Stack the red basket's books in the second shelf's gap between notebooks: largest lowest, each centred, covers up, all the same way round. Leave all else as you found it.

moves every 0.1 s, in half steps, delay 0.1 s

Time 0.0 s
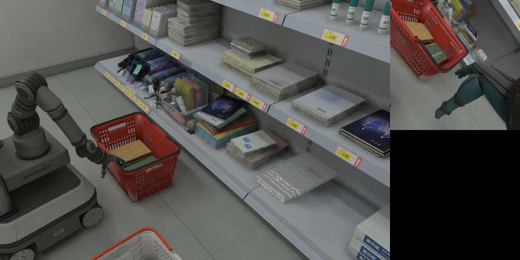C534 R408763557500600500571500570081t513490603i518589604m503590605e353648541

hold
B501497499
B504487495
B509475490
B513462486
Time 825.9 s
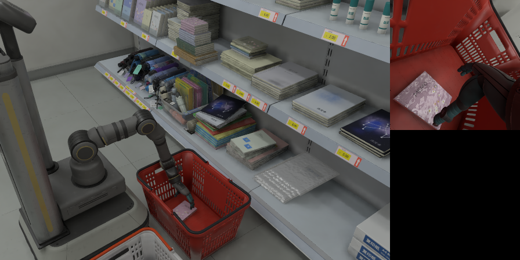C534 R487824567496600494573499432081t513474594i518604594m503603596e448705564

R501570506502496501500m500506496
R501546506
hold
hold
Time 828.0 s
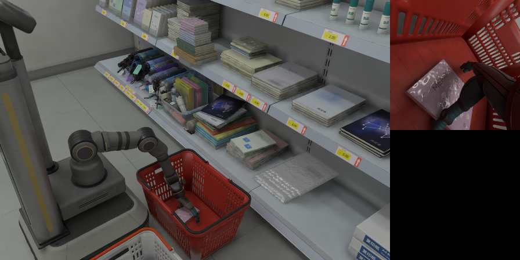C534 R491842564495600495574500433081t512471591i518608592m503608592e448723562

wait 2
R497496505i500494504m500495504
R493494507498500499500i500489508m500490508
R488492511t500501501i500495504m500495504
R487490513498502499500t500506505i500499500m500501499
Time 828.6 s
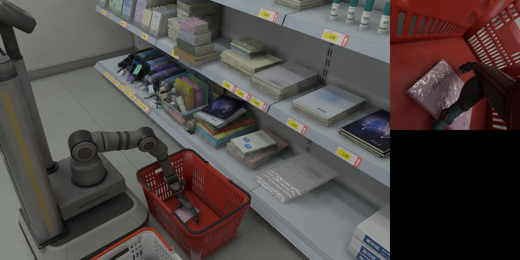C534 R491841565495600494574500433081t513471591i518600597m503601598e448722563

R487490513498502499500t500510507i500498500m500501498
R488490511499502497500t500504503i500496503m500495504
R490494508t500503502i500498502m500496503
Rt500502501i500498502m500496503
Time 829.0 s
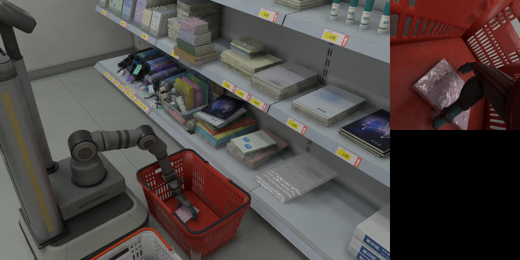C534 R489840567496600494574499433081t513478597i518599598m503601599e447721565

Rt500503502i500498502m500497502
Rt500505503i500495503m500495503
Rt500510505i500490505m500490505
Rt500510505i500487505m500488504
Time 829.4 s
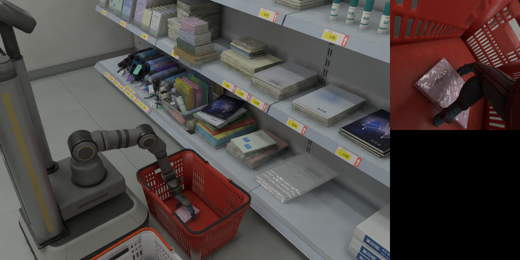C534 R488840567497600494574498432081t513482599i518595601m503595602e447721565

Ri500489503m500489502
Rt500505502i500503499m500490501
Ri500495501m500499500
Rt500513503i500489503m500498501
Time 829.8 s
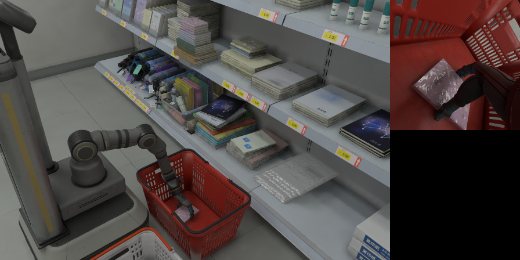C534 R488840567497600494574498432081t512487602i518588604m503586605e447720565

Rt501520504i500483503m500494501
Rt501521504m500493501
R500500500
Ri499486502
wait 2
R500498500
R500494500
R500492500
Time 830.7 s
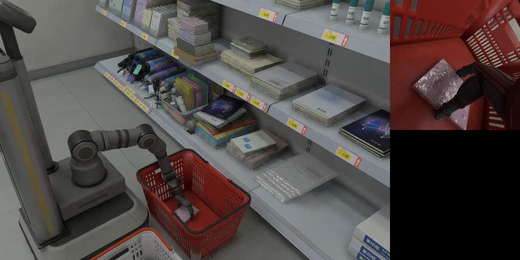C534 R488839567497600494574499432081t512488603i518585605m503585605e447720565

R500490500
R500484500
R500480500
R500482500
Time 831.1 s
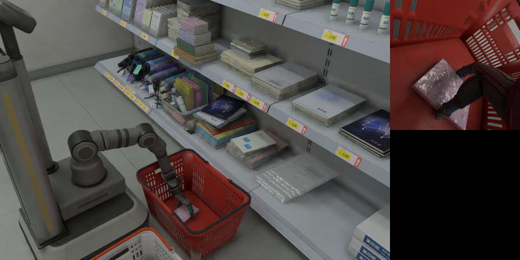C534 R488838567497600494574498432081t512488603i518585605m503585605e447718565

hold
hold
hold
hold
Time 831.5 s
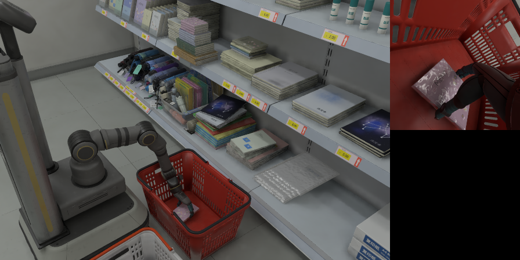C534 R488836567497600494574498432081t512488603i518585605m503585605e447717565

R500476500
R500452500
R501424498
R501406496499502502500e503410485
R499388490499504502500e498394477
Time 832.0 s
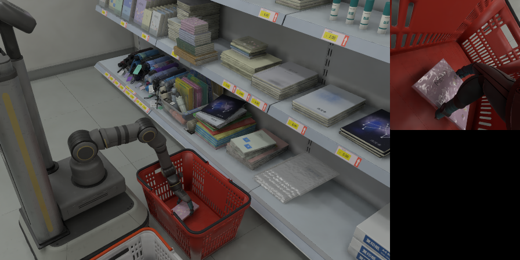C534 R488827567497600494574498432081t512488603i518585605m503585605e448707565

R498372484499506502500e492382468
R497354479500510500500e480368461
R497340472502510501500
R496330469501512503500
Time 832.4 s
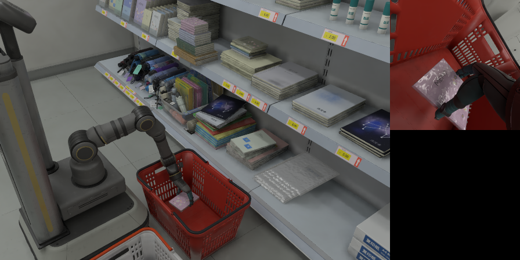C534 R488805564497600494571498429081t512488603i518585605m503585605e446688559

R495326468501512503500
R494324470
R490324472t500522503i500487502
R486324477499496502500e400392442
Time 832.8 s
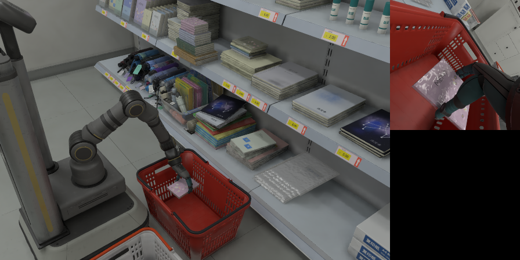C534 R487778559496600495567499426081t512489603i518585605m503585605e435666550

R482324484499488502500
R477324487499478502500
R473324494500468500500
R469324499500460500500
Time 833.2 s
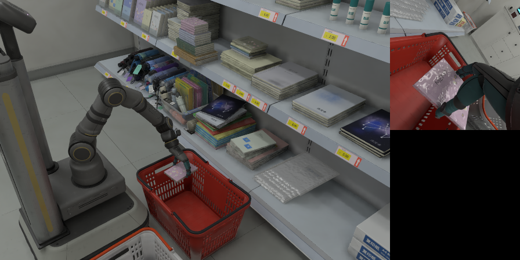C534 R484750557496600495574499432081t513490603i518586604m504587605e415652542

R466324504500452500500
R464324508497446501500t500519503i499484502m500492500
R462324511497442501500
R461324513498442499500
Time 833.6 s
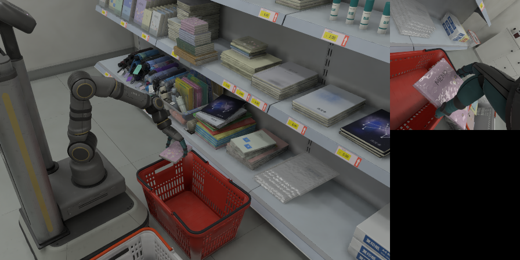C534 R479726557498600494587499451081t513490603i518586604m504586605e390646538

R461324513500440500500
R459324512500440500500
R461324513500438500500
R461322513499438497500
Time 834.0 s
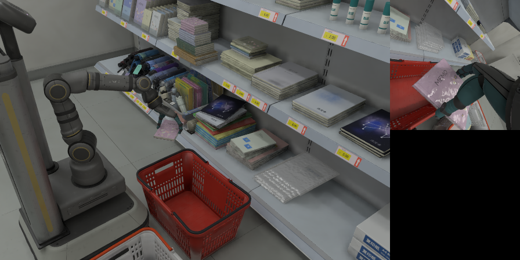C534 R473699558500600493598498480081t512489603i518585604m503586605e373648533

R461324513498440499500
R459324512498440499500
R460326510500440500500
R460324510500440500500
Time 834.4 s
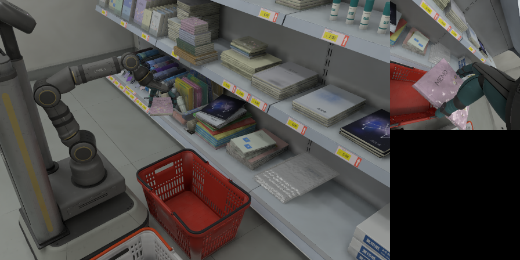C534 R467671560503600493599498513081t512489603i518585604m503586605e371649528

R461326508500440500500
R463336509498444499500
R466350509498448499500
R471368508498454499500
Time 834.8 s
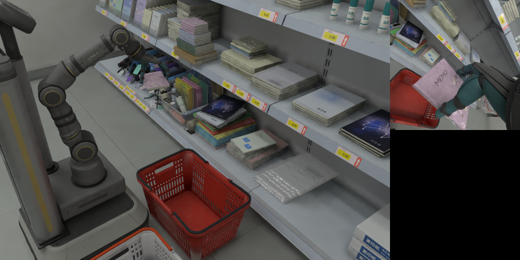C534 R460644562506600494590497543081t512489603i518585604m503586605e380647529

R476386508500460500500
R484422506500472500500
Ri500486503m500493501
hold
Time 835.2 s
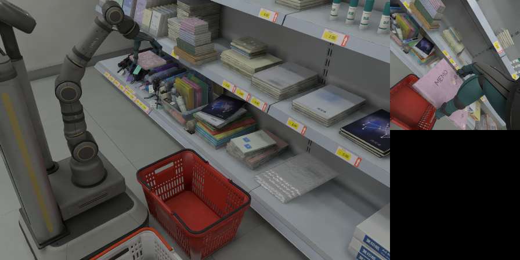C534 R456628563507600495579497561081t512489603i518585604m503586605e392646534

hold
R502498501500500500500
hold
hold
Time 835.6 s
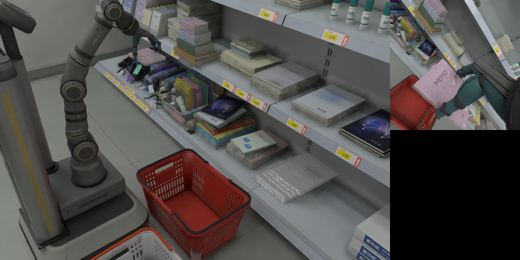C534 R456627563508600495579497562081t512489603i518586605m503586605e393646535

hold
hold
R503502499
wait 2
R502500501
hold
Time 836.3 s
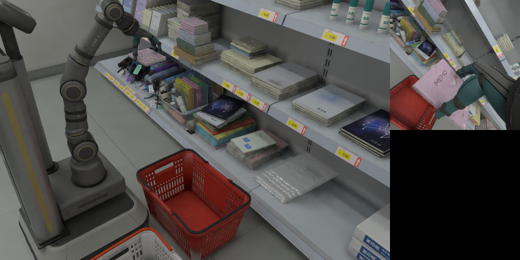C534 R456627563508600495579497562081t512489603i518586605m503586605e393646535

hold
B500503500
B501511499
B501523498
B502535496
B502546495
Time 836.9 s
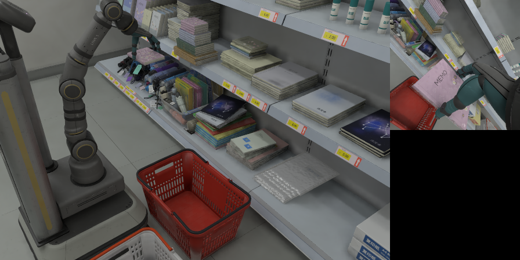C534 R453627568507600495579497561081t512489603i518586605m503586605e388646542

B503554494
B503561494
B503565494
B503567493
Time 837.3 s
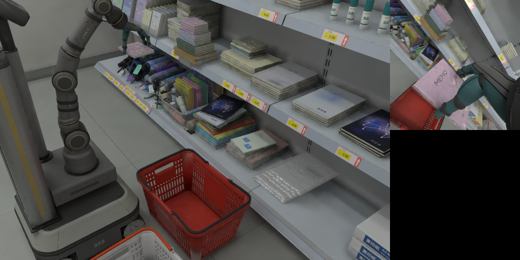C534 R440627586507600495580497560081t512489603i518586605m503586605e373646562

B503566493
B503563494
B503558494
B503550495
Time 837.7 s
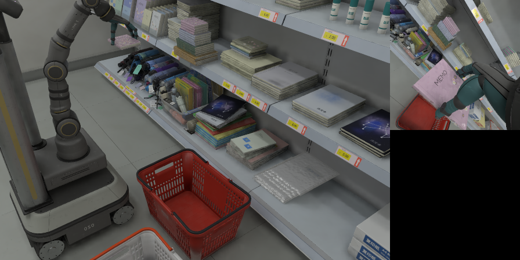C534 R425627607507600495581497559081t512489603i518586605m503586605e359646584

B502540496
B501529497
B501517498
hold
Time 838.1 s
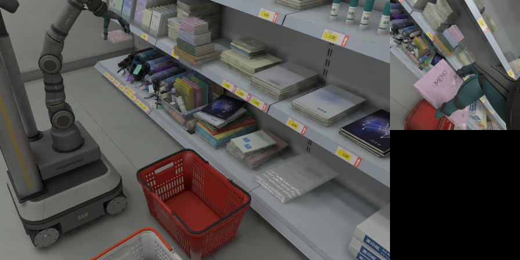C534 R416627620508600495582497558081t512489603i518586605m503586605e351646595

hold
hold
hold
hold
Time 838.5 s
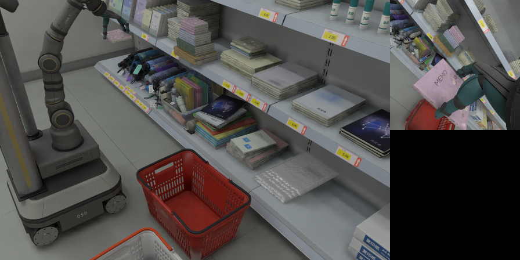C534 R417627619507600495582497558081t512489603i518586605m503586605e352646595

B504501500
B512504500
B522507500
B532510500
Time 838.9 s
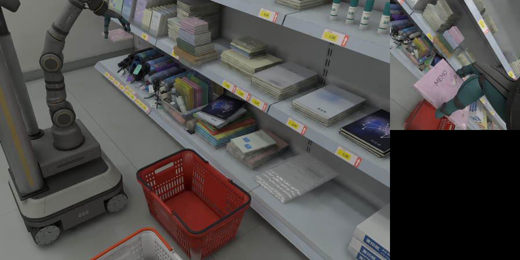C534 R419627623507600495582497558081t512489603i518586605m503586605e354646598

B541513501
B549516501
B555518501
B560519500
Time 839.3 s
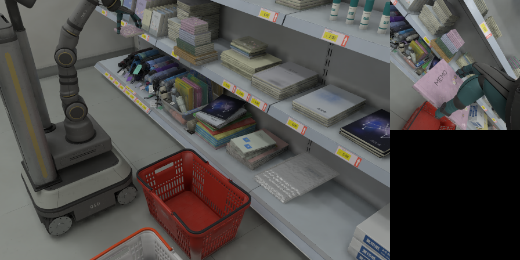C534 R434627643507600495582497558081t512489603i518586605m503586605e367646615

B564520500
B566520500
B566521501
B565521501
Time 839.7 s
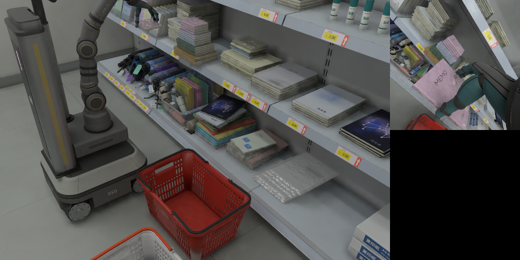C534 R451627666507600495581497558081t512489603i518586605m503586605e384646638

B563520501
B558518500
B552516500
B545514500
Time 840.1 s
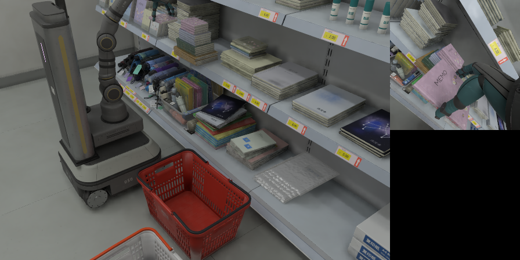C534 R465627684507600495581497558081t512489603i518586605m503586605e400646659

B537512501
B528509501
Ri499486502 B518506500
B508502500
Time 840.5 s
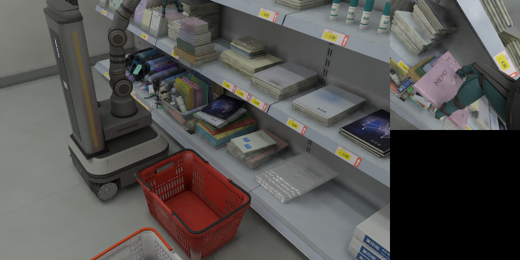C534 R473627695507600495581497558081t512489603i518586605m503586605e408646670

hold
hold
hold
hold
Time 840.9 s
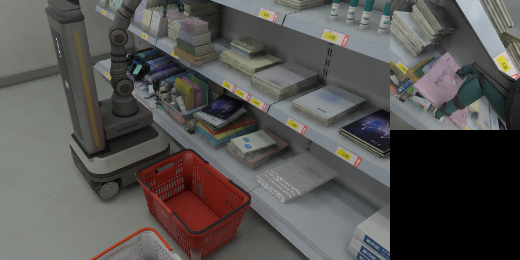C534 R473627695507600495581497558081t512489603i518586605m503586605e408646670

R518506513501500498500
R537514528504500498500
R562524548505498496500
R578532560508498495500
R585534564
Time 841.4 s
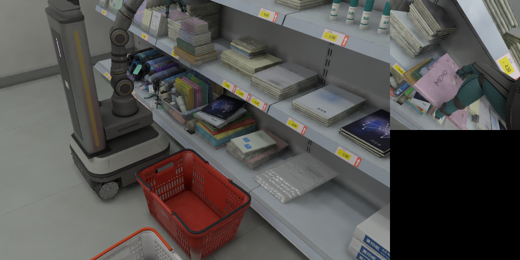C534 R480630701509600497581494559081t512489603i518586605m503586605e410646671

R584534563508500495500
R573528554
R561524545503500499500
R552520538
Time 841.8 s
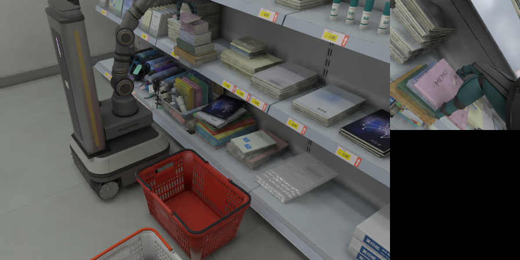C534 R491634709511599500581491558081t512489603i518586605m503586605e417647675

R546518532498500503500
R535518523497500505500
R524518514495500504500t500515503i499490502m501495500
Rt500505501i500497501m500498500
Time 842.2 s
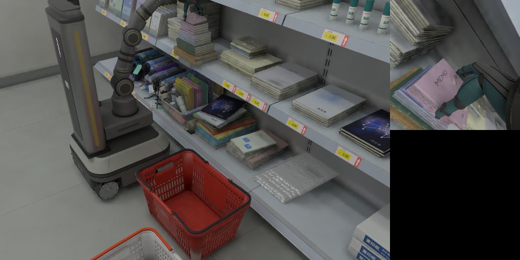C534 R498638714509600499581494559081t512489603i518586605m503586605e425649679

R505506503499500502500t500499500i500501500m500501500
R502502501499500502500i500501500m500501500
Rt500499499i500501500m500502500
Rt500499500i500502500m500502500
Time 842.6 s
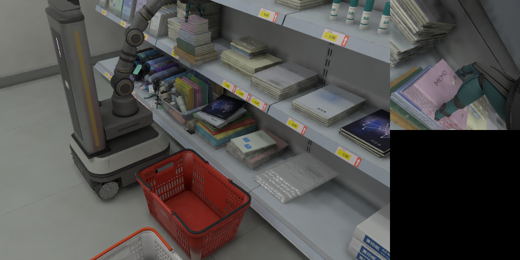C534 R499639715508600498581495559081t512487602i518588604m504588605e425650679

Rt500496498i500505498m500505498
Rt500492496i500509495m500511494
Ri500509495m500509495
Rt500497497i500508495m500505497
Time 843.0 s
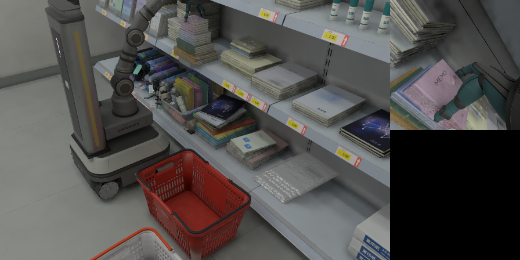C534 R499639715508600497581495559081t513481599i518594602m503597601e426650679

Rt500500499
hold
R500498500501500498500
R496488495507500492500
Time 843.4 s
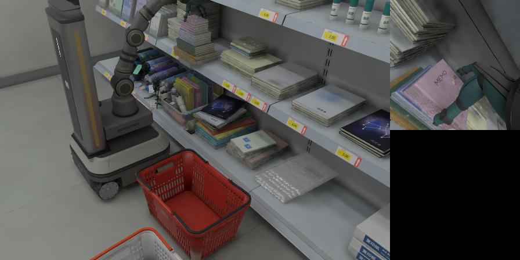C534 R499639715508600497581495559081t513481598i517596601m503598600e425650679

R487476490511500485500
R471470478511500485500
R454468468
R434468454501500498500
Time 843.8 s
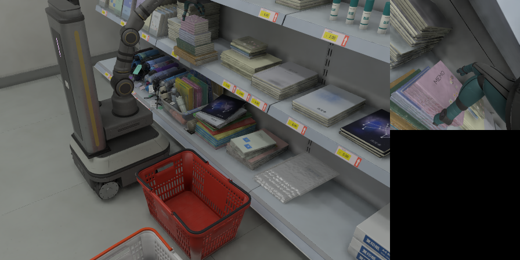C534 R495635712514599502580487558081t513481598i517596601m503598600e417647675

R418466442498500503500
R407464434493500508500
R405466433491500511500
R414470440491500511500
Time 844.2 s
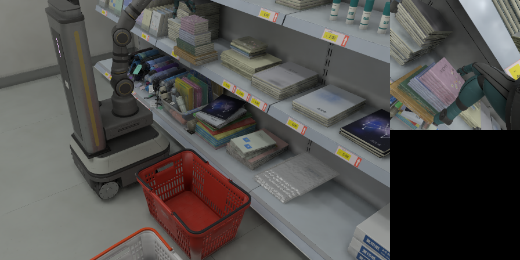C534 R480629701511599500581491559081t513481598i517596601m503598600e409646671

R432476451494500510500
R455484466
hold
hold
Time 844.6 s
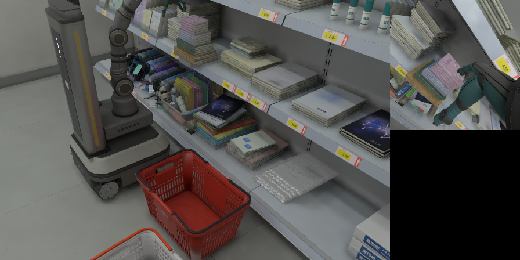C534 R473626696508600498581495559081t513481598i517597601m503598600e407646669

R498498499
hold
hold
hold
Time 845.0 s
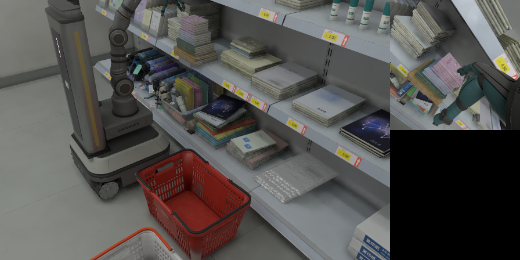C534 R472626696507600498581495559081t513481598i517597601m503598600e407646670

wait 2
R498516499499486495500i500502498e469500493
R497532498497472489500t499495498i500506495m500505497e442500484
R495546497496460484500t499489492i500512490m500511492
R493552496497456482500t501489491i500513489m500511491
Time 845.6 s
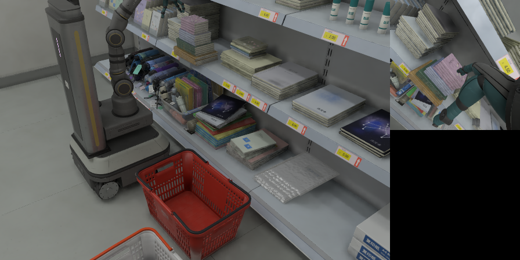C534 R472631696514599498571492570081t512473594i517604596m503606595e401646668

R494554494497454482500t501493494
R494552494497454482500t501497497
R494552494496454484500
R494552494496454484500
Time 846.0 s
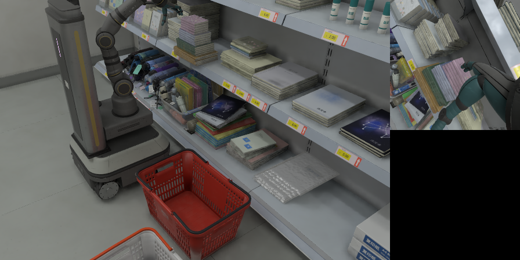C534 R471639695523597500550488586081t513469590i517610590m503610591e392647663

R494552494496454484500t500500499
R494552494497454482500
R494552494495454481500
R494554494495454481500
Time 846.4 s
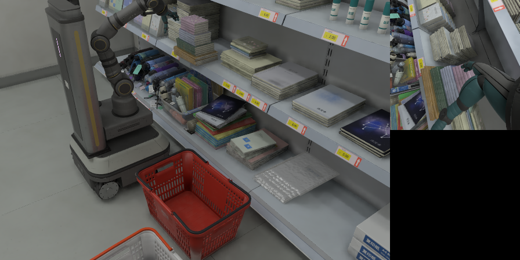C534 R470646694531595505529486595081t513469589i517610590m503610591e387649659

R494554494494452483500
R494554494496452484500
R496552495496454484500
R496552495496454484500
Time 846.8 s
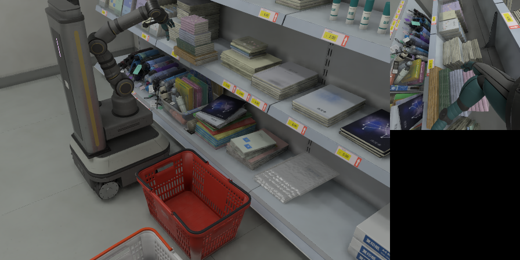C534 R469656693539591512499487599081t513469589i517610590m503610591e385651654

R496552495496454484500e498504487
R495554492496454484500e499502497
R495552492497454482500e500500504
R495552492497454482500e503500502
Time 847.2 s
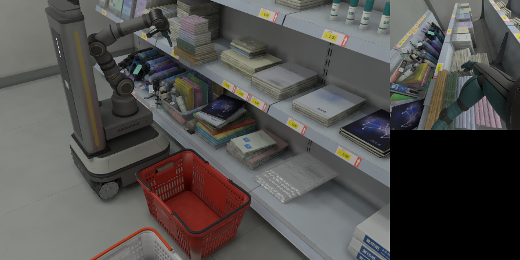C534 R468664693544587521473490596081t513469589i517610590m503610591e385651652

R494552494495454481500
R497554494494454483500
R496554495494452483500
R497550494496456484500
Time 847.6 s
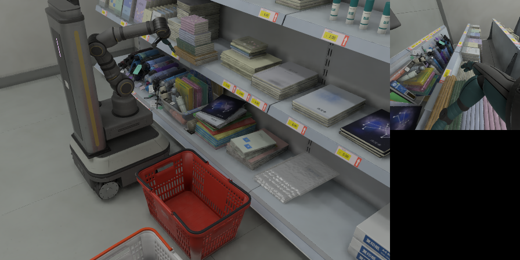C534 R468671692546584529452496587081t513469589i517610590m503610591e386651651

R498536496497468489500
R499520497
R500508500499492497500
hold
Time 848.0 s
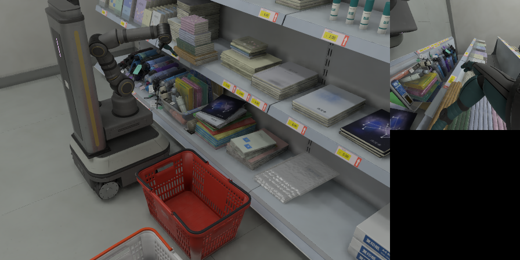C534 R467676692545582535440499580081t513469589i517610590m503610591e388651650

hold
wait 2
Rt500502502i500497503m500494503
Rt502507507i498491508m500467507
Rt501513511i496484512m501439492
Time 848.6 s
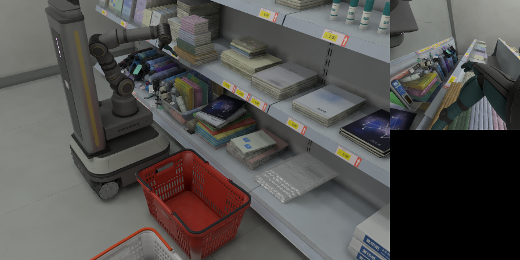C534 R467676692546582535439500580081t513470590i517609591m503606593e388651650

Rt500516511i496482511m502438472
Rt499514508m501461466
Rt500509504m501486478
Rt499504502m501496492
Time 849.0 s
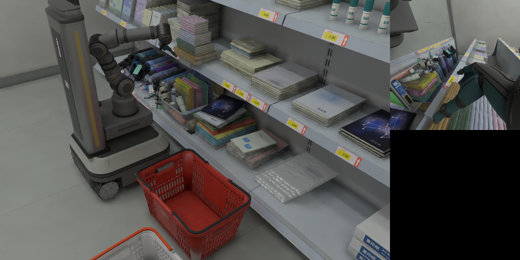C534 R467676692546582535439500580063t514488603i513590604m505538565e388651650

Rm500499498
R503502502
R516514509
R528528519
